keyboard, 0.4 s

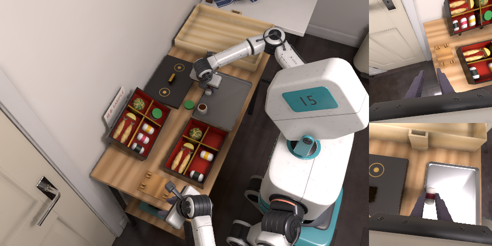R 75 1265 953, 15 94 31, 90 0 -44, 29. L -102 1155 358, -43 87 26, 52 0 86, 40. Camera 1294, -3 85 52, 100 3 0

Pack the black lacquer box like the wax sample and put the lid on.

R> r17 s4 q1 x1
